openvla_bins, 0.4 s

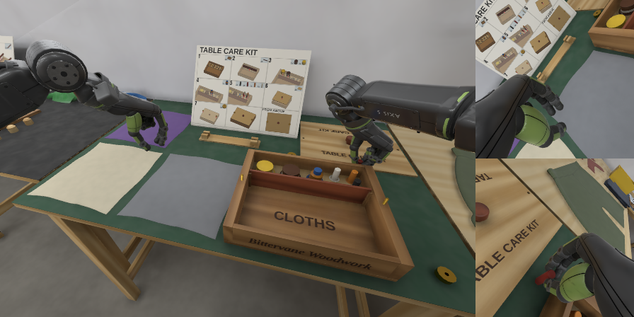R 343 9 568, 1 78 62, 100 3 -5, 6, tips 15 35 125, 24 58 126, 6 53 124, -10 40 60, -21 39 55. L -209 -39 502, 0 78 62, -62 49 -61, 18, tips 14 -31 124, 24 -64 126, 6 -63 125, -10 -40 66, -21 -40 59. Base. Camera 413, 0 -78 -63

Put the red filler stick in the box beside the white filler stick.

128 125 126 128 128 128 0 128 128 128 128 128 128 128 128 128 127 129 127 128 128 128 128 128 128 128 128 128 46 128 128 128 128 128 128 128 128 128 128 128 128 128 128 128 128 128 128
